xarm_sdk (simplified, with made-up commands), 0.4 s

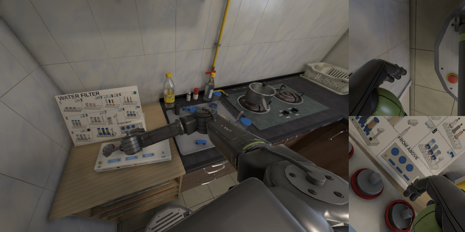R 494 -6 887, 11 -13 -99, 99 -5 11, 71, tips 15 4 124, 24 89 126, 6 90 126, -10 40 66, -21 39 60. L 28 257 487, -76 -24 -61, -39 -59 71, 96, tips 15 12 123, 21 -106 124, 4 -106 125, -13 -107 122, -28 -104 102. Base. Head -25 45. Camera 96 -33 1443, 64 -30 -71, -42 -91 0
right.set_servo_cartesian([493.5, -6.2, 887.3, 173.4, 7.4, 86.5])
right.set_gripper_position(627)
right.move_thumb(15.0, 3.9, 124.4)
right.move_index(23.6, 89.4, 125.8)
right.move_middle(6.3, 90.0, 125.8)
right.move_ring(-10.0, 40.5, 65.9)
right.move_little(-21.2, 39.1, 59.5)
left.set_servo_cartesian([27.9, 257.3, 486.9, 130.4, 20.6, -55.8])
left.set_gripper_position(850)
left.move_thumb(15.0, 12.1, 123.1)
left.move_index(21.1, -105.7, 124.2)
left.move_middle(4.0, -106.2, 125.3)
left.move_ring(-12.5, -106.9, 121.5)
left.move_little(-28.1, -104.4, 102.2)
base.move(0.0, 0.0, 0.0)
head.move(-25.0, 45.0)

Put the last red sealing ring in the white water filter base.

right.set_servo_cartesian([493.1, -5.5, 886.8, 176.5, 3.8, 72.4])
right.set_gripper_position(635)
right.move_thumb(15.0, 3.0, 124.3)
right.move_index(23.5, 90.0, 125.7)
right.move_middle(6.3, 90.1, 124.9)
right.move_ring(-10.0, 40.5, 65.3)
right.move_little(-21.7, 39.2, 58.8)
left.set_servo_cartesian([27.9, 257.3, 486.9, 130.4, 20.7, -55.8])
base.move(0.1, -0.1, 0.0)
head.move(-24.9, 45.0)
